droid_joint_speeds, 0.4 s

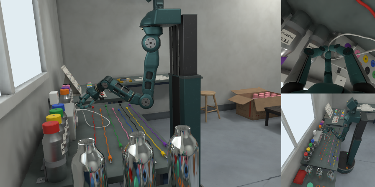R joints 23 1 123 -25 -67 -98, 512 -188 100, 76 -4 -65, 0 100 -5, 4, tips 0 -8 152, 10 6 153, -9 5 152. Torso joints 614. Base. Camera 497 1277 447, -25 -95 -20, -96 26 -5

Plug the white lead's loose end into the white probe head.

[-0.06, 0.39, 0.35, -0.09, -0.71, -0.60, 1.00, 0.000, 0.000, 0.000, 0.000, 0.000, 0.000, 0.000, 0.000, 0.000, 0.000, 0.000, 0.000, 0.000]
